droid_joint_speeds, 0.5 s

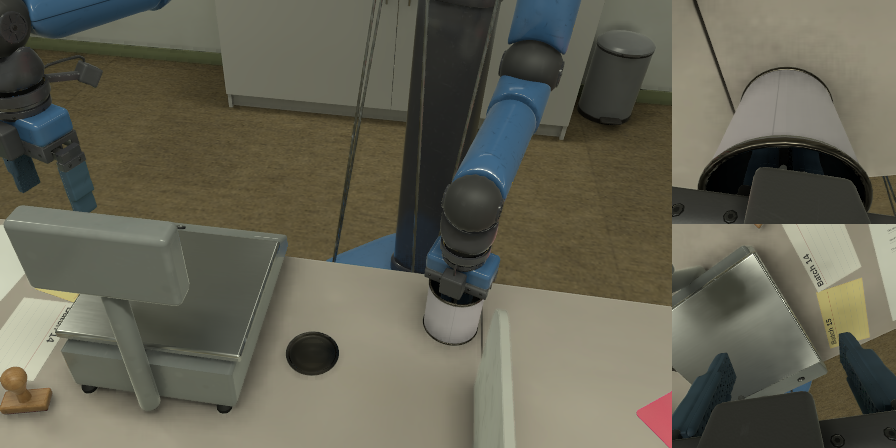R joints 1 58 37 0 -95 -1, 728 -222 273, 0 0 -100, 0 -100 0, 94. L joints 4 4 83 0 -92 -4, 439 243 32, -9 0 -100, 0 -100 0, 13. Torso joints 750. Camera 1083 389 741, -66 -37 -65, -49 87 1

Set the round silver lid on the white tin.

[0.00, 0.00, 0.00, 0.00, 0.00, 0.00, 0.00, 0.00, 0.00, -0.02, 0.00, 0.01, 0.00, 0.70, 0.000]
